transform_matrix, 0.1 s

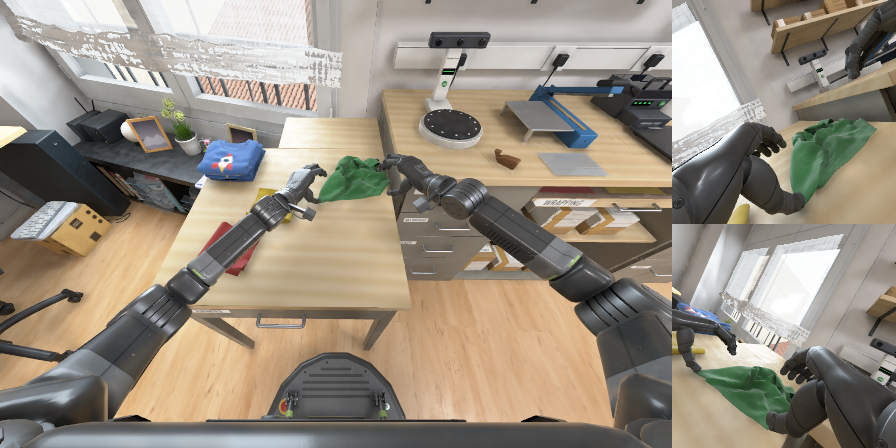R 604 -146 888, 44 44 -78, 73 32 60, 56, tips 15 11 124, 21 82 125, 4 83 125, -13 83 122, -27 86 109. L 644 51 821, 52 -42 -74, -75 20 -63, 70, tips 16 -4 125, 21 -89 125, 4 -89 125, -13 -89 122, -28 -91 108. Base. Head 0 49. Camera 106 -1 1338, 60 0 -80, 0 -100 0
right matrix: -0.516 0.732 0.445 0.604 0.837 0.321 0.444 -0.146 0.182 0.601 -0.778 0.888; gripper: 0.056; thumb: 0.015 0.011 0.124; index: 0.021 0.082 0.125; middle: 0.004 0.083 0.125; ring: -0.013 0.083 0.122; little: -0.027 0.086 0.109
left matrix: -0.414 -0.750 0.515 0.644 -0.884 0.196 -0.425 0.051 0.218 -0.631 -0.744 0.821; gripper: 0.070; thumb: 0.016 -0.004 0.125; index: 0.021 -0.089 0.125; middle: 0.004 -0.089 0.125; ring: -0.013 -0.089 0.122; little: -0.028 -0.091 0.108
base: 0.000 0.000 0.000
head: 0.001 0.850

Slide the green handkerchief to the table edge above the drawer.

right matrix: -0.521 0.726 0.449 0.602 0.838 0.334 0.432 -0.144 0.164 0.601 -0.782 0.884; gripper: 0.057; index: 0.021 0.083 0.125
left matrix: -0.414 -0.751 0.514 0.633 -0.884 0.197 -0.425 0.062 0.218 -0.630 -0.745 0.820; gripper: 0.074; thumb: 0.014 0.000 0.123; middle: 0.004 -0.090 0.125; ring: -0.013 -0.090 0.122; little: -0.027 -0.092 0.109
